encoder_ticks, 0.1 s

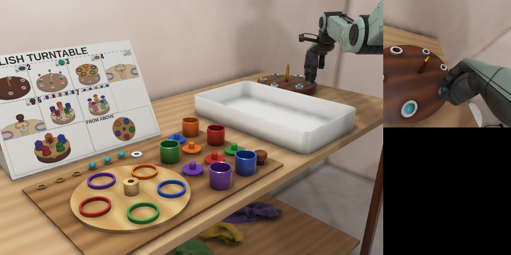R joints 52 52 43 -2 -58 4, 593 -628 860, 0 0 -100, 58 -82 0, 8, tips 20 41 149, 32 68 150, 8 69 150, -13 51 69. Torso joints 601. Base. Camera 8 791 1245, 60 -70 -38, -76 -65 -1
2635,2639,2541,2022,1386,2091,8,20,41,149,32,68,150,8,69,150,-13,51,69,601,0,0,2048

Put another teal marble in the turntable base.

2635,2640,2539,2022,1388,2091,0,21,47,147,30,64,149,8,66,149,-13,51,69,600,0,0,2048
